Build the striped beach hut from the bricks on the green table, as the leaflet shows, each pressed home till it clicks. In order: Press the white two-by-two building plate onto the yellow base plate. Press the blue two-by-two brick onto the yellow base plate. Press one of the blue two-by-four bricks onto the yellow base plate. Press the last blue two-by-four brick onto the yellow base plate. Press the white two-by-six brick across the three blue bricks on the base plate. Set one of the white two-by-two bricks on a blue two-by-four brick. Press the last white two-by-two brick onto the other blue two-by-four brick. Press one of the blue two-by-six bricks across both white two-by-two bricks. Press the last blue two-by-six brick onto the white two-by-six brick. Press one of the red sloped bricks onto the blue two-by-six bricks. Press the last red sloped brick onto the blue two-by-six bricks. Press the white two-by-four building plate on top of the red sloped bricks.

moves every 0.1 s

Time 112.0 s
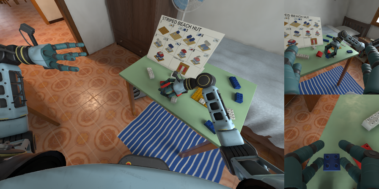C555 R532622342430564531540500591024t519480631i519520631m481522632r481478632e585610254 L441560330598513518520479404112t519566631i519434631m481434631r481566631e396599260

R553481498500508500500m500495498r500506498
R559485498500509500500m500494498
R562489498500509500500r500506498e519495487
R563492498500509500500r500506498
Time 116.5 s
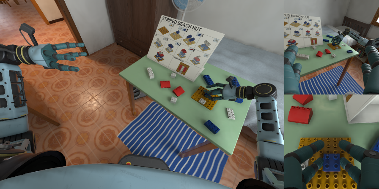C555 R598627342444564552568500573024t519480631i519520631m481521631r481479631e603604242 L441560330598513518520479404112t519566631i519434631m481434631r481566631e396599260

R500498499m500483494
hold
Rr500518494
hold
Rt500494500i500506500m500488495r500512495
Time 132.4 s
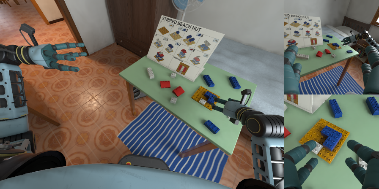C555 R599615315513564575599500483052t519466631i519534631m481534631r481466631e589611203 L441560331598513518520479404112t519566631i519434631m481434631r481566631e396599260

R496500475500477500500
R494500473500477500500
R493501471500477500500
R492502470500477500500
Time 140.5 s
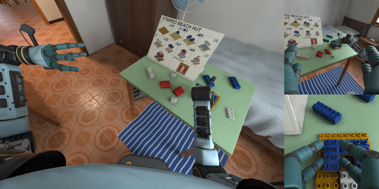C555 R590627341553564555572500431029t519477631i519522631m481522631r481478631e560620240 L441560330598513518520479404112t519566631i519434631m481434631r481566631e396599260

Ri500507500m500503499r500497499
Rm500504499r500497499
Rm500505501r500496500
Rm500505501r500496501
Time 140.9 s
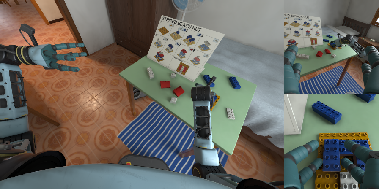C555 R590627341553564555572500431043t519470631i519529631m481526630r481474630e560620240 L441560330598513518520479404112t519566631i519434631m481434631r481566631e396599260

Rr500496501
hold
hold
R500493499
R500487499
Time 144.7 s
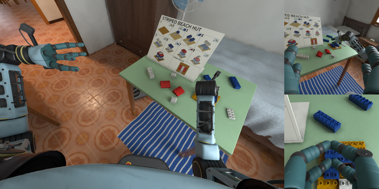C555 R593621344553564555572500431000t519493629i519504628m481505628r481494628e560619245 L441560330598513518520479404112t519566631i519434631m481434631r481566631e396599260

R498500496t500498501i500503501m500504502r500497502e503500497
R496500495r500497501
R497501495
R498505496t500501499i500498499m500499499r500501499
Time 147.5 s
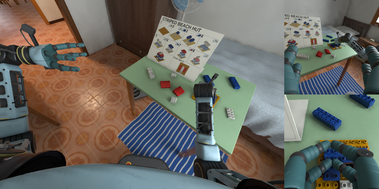C555 R594625345553564556572500431000t519492629i519505629m481506627r481494627e562620244 L441560331598512518520479404112t519566631i519434631m481434631r481566631e397599261

R502510500t500508496i500488493m500492496r500509495
R500501499t500502499i500497498m500501501r500501500
R499493498t500498501i500502501m500506503r500495502
R498488498
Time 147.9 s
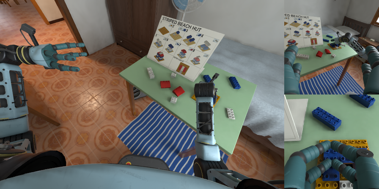C555 R593624344553565555572500431000t519492629i519505628m481507627r481493627e561619244 L441560331598513518520479404112t519566631i519434631m481434631r481566631e396599260

R499486498r500496502
R499490498t500502499i500496498m500498499r500503499
Rt500509496i500487493m500486494r500514494
Rt500514492i500479487m500478488r500522488
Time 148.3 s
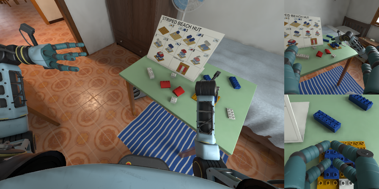C555 R593621344553564555572500431000t519492629i519505628m481507627r481493628e561619245 L441560330598513518520479404112t519566631i519434631m481434631r481566631e396599260

Rt500511495i500484492m500485493r500515493
Rt500503498i500494497m500496498r500504498
Rt500499501i500500499m500502501r500499501
R496499502500498500500t500492501i500508501m500508502r500492502
R490499505500496500500t500481502i500521503m500520503r500479503
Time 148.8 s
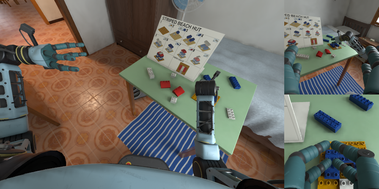C555 R592621344552564556573500432004t519488630i519508629m481510629r481490629e560619245 L441560330598513518520479404112t519566631i519434631m481434631r481566631e396599260

R478499512501492499500t500475502i500529503m500527503r500472503e500499504
R468499518501488499500t500480501i500524502m500523502
R458499525502484499500
R451499529502481499500m500505500
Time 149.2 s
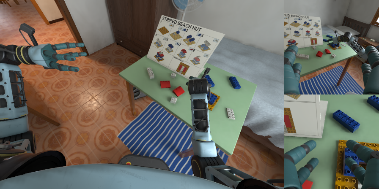C555 R580620351545563563582499443052t519465631i519534631m481534631r481466631e560619246 L441560330598513518520479404112t519566631i519434631m481434631r481566631e396599260

R446499531502480499500t500499500i500502500r500498500
R445499532502479500500e495494516
R445499532502479500500e496493517
R445499532502479500500t500501500i500499500m500499500r500501500e497492519
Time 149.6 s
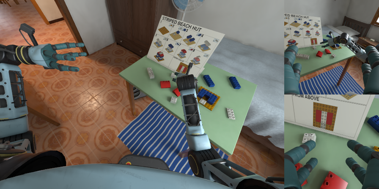C555 R563620361531562572592499461054t519465631i519535631m481535631r481465631e557617252 L441560330598513518520479404112t519566631i519434631m481434631r481566631e396599260

R445498531503478500500e495491520
R445498531503478500500e494490521
R445498531503478501500e494488523
R445498531503479501500e493485525
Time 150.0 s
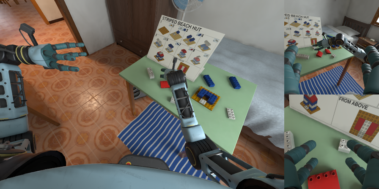C555 R544620372513559579599499485052t519466631i519534631m481534631r481466631e555613259 L441560330598513518520479404112t519566631i519434631m481434631r481566631e396599260

R445498531503479501500e493482527
R445498531502479501500e492480528
R449498529502480501500e492479527
R456498525502482501500e492479525
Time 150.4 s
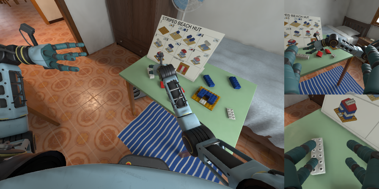C555 R522619385492558581599499511052t519466631i519534631m481534631r481466631e552607268 L441560330598513518520479404112t519566631i519434631m481434631r481566631e396599260

R467498518502486501500e494482519
R478498512502491501500e496487513
R489498506501495501500
hold
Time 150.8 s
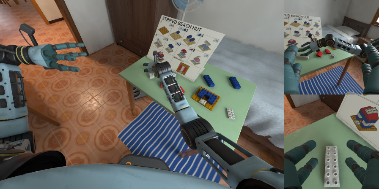C555 R515619389483556581598499521052t519466631i519534631m481534631r481466631e550602273 L441560330598513518520479404112t519566631i519434631m481434631r481566631e396599260

hold
hold
R501503500
R501508501
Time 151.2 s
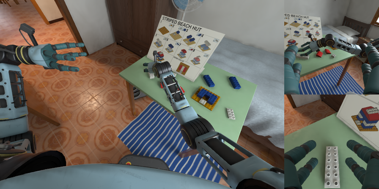C555 R514620389482556581598500522052t519466631i519534631m481534631r481466631e550602274 L441560330598513518520479404112t519566631i519434631m481434631r481566631e396599260

R501514502
R501519502
R501519502
R501518501
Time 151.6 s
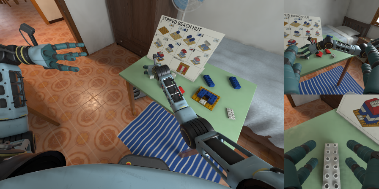C555 R514626390482556581598500521052t519466631i519534631m481534631r481466631e550601274 L441560330598513518520479404112t519566631i519434631m481434631r481566631e396599260

R501513500
R500508499
R500503499
hold
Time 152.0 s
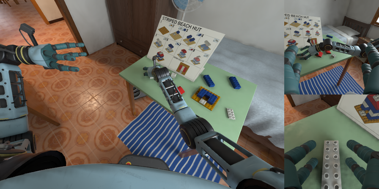C555 R514629391482556581598500521052t519466631i519534631m481534631r481466631e550601274 L441560330598513518520479404112t519566631i519434631m481434631r481566631e396599260

hold
hold
Rt500512500i500488500m500488500r500512500
hold
Rt500508500i500492500m500492500r500508500
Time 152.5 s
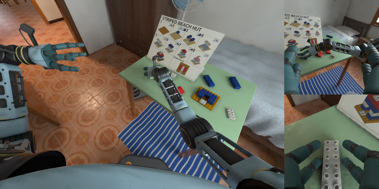C555 R514629391482556581598500522033t519476631i519525631m481525631r481475632e550601274 L441560330598513518520479404112t519566631i519434631m481434631r481566631e396599260

Rt500506498i500489497m500489497r500511497
Rt500503500i500497500m500497500r500504500
Rt500507498i500489497m500489497r500511497
Rt500512496i500482493m500480493r500521492
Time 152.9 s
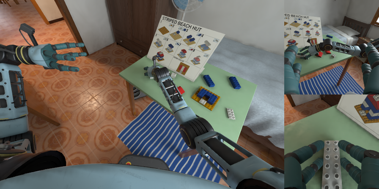C555 R514629391482556581598500522023t519480630i519519630m481522631r481478631e550601274 L441560330598513518520479404112t519566631i519434631m481434631r481566631e396599260

Rt500499501i500502501m500499500r500501500
R501498499t500495502
R501494499
R505489497501499500500m500498500r500502500
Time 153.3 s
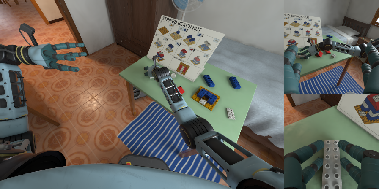C555 R514628391482556581598500522023t519480631i519519631m481523631r481477631e550601274 L441560330598513518520479404112t519566631i519434631m481434631r481566631e396599260

R511483493501498500500m500497500
R522480487500496501500
R534478480500493500500r500503499
R545479474500491500500m500497499e542516483
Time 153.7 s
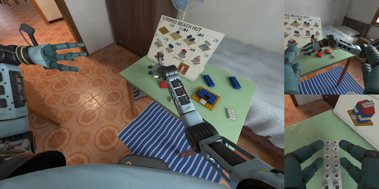C555 R522622386478556580596500527025t519479631i519521631m481522632r481477632e555605271 L441560330598513518520479404112t519566631i519434631m481434631r481566631e396599260

R552481470500490500500m500496499r500504499
R556484468500489500500
R557487467500488500500r500504499
R558489467500488500500m500496499
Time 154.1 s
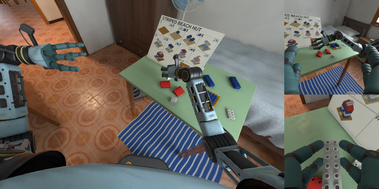C555 R538617377469556577593500537025t519479631i519521631m481522632r481478631e571610263 L441560330598513518520479404112t519566631i519434631m481434631r481566631e396599260

R558491467500488500500r500505499
R558493467500488500500m500495499
R558494467500488501500
R559496466500488501500
